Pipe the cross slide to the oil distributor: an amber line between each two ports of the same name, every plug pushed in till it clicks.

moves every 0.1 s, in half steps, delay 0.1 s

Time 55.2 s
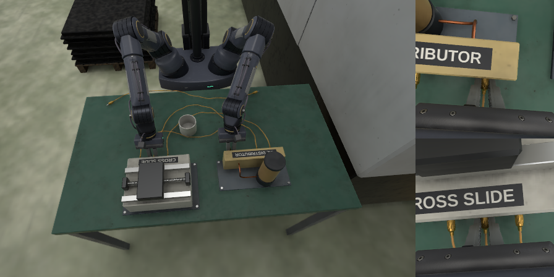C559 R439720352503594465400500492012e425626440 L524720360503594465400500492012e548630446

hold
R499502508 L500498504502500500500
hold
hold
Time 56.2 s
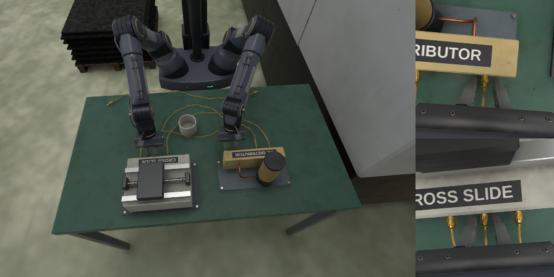C559 R439719355503594466400500492028e424623443 L524718362503594466400500492028e548627449

R478466544500508500500 L512468547500484500500
R472476550500510500500 L517476554500476500500
R463486551500514500500 L521486556500468500500
R457496553500516500500 L527494559500464500500
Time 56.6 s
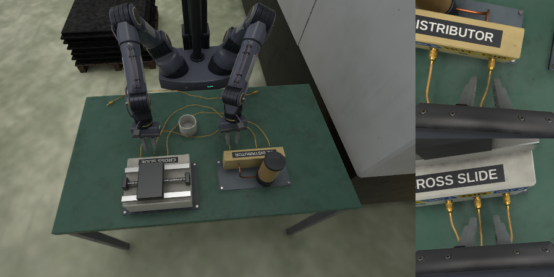C559 R434713364501594465400500498028e421616452 L527712372507594467402500478028e548619457

R455500554500516500500 L529500561500462500500
R455500554500516500500 L529500561500462500500
R455498554500518500500 L529500561500462500500
R455498554502518500500 L529500561500462500500
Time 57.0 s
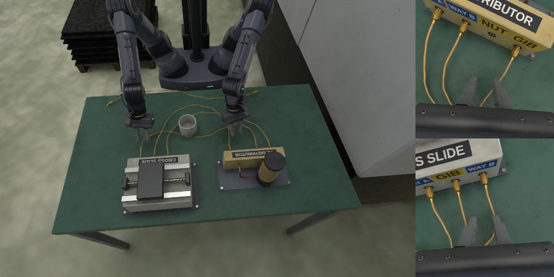C559 R425713375497594465401501510028e418612460 L533712385516594470412499452028e546613465

R455500554502518500500 L529500561502460500500
R453500556500518500500 L529500563502460498500
R455500554500516502500 L527502563500460498500
R455500554500516502500 L527500563500462500500
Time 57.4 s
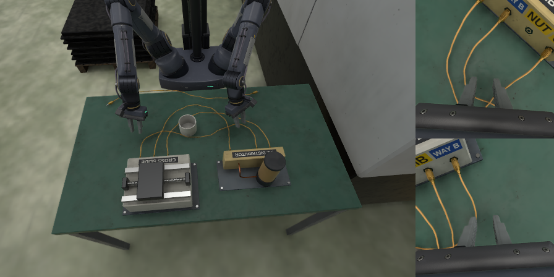C559 R415713386493594466403501523028e416608469 L539713397524594476430500429028e545609471

R455500554500518500500 L529500563500462500500
R455498554500518500500 L529500563500460500500
R455500554502516500500 L525500560500462500500
R455500556502516500500 L527500563500460500500
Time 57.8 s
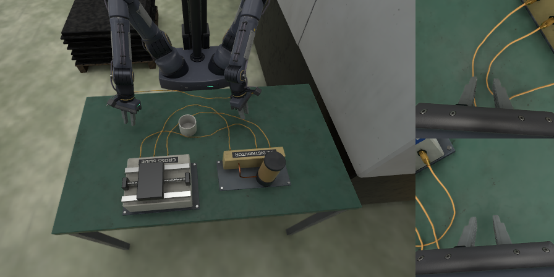C559 R405713398488594467406500535028e413606477 L544713410530594483453500412028e545607477

R455500556500518500500 L527500563500460500500e514492525
R455498554500518500500 L527500563502462500500
R455498554500518500500 L527500563502462500500
R453500554500518500500 L527500563500462500500
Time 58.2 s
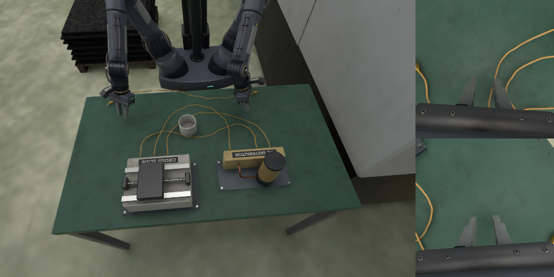C559 R396713409484594470412500547028e410605486 L550713423533594493480500402028e548605483

R455500554500516502500 L527500565500462500500
R455500554500516502500 L527502565500460500500
R455504558500518500500 L527506565500460500500
R453510558500518500500 L527510565500462500500
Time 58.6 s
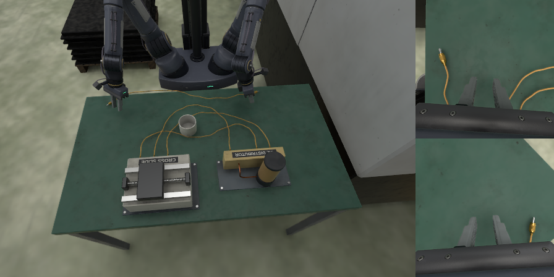C559 R386713421480594471418500557028e407605495 L556714436534594503509500400028e551604490

R448516562502516500500 L526516569500462500500
R446524564502516500500 L528524573502462500500
R451526560500516500500 L526526569502466500500
R457526553500514500500 L525526560500470500500
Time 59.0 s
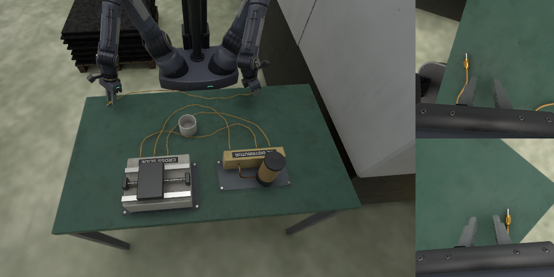C559 R375718433477594475426500567028e406605498 L561718451532594512536500407028e554603494

R471518538500510502500 L518520542500480500500
R482510525500506502500 L512512527500486500500
R491504511 L505504512
hold
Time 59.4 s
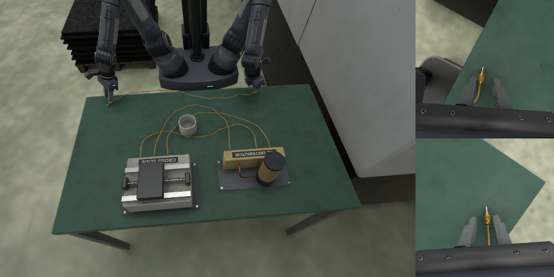C559 R369721440475594476430500572028e406605498 L565722459530594516549500413028e556603495

L500500502
hold
hold
hold
R502510502 L502510504500506498500
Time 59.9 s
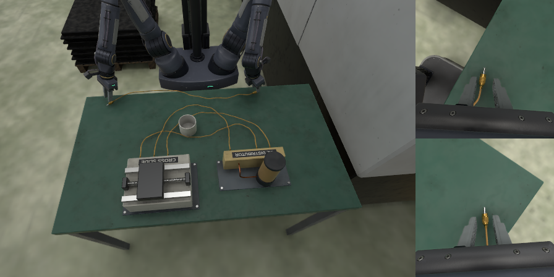C559 R369721440475594476430500572028e406605497 L564722459530594516549500413028e556603495

R502524504500498498500 L501522506500514498500
R500534504 L499532508500514500500
R500534502 L499534506500512500500
R500528502 L500528504
